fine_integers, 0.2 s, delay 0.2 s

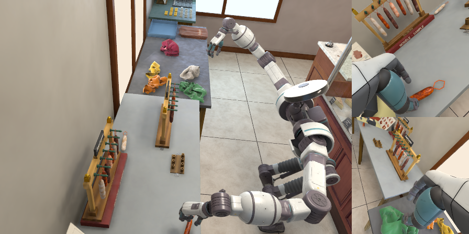R 655 -604 344, 1 0 -100, 77 64 0, 37, tips 22 29 153, 30 87 155, 6 86 154. L 792 688 77, 1 0 -100, -98 22 -1, 29, tips 21 -24 153, 22 -92 155, 8 -54 93. Base. Camera 913 1463 1332, 0 -78 -62, -100 -6 8
65503,-60435,34417,13292,28401,32,3682,2158,2930,15336,3037,8687,15509,564,8617,15423,79225,68792,7729,-19580,24522,-86,2885,2147,-2380,15318,2182,-9208,15498,828,-5403,9288,0,0,0

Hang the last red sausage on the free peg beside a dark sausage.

65533,-60428,34406,13291,28402,28,3684,2176,2937,15338,3034,8692,15507,567,8623,15419,79128,68576,6608,-19572,24531,-64,2873,2165,-2340,15319,2210,-9096,15419,825,-5408,9269,2,3,1
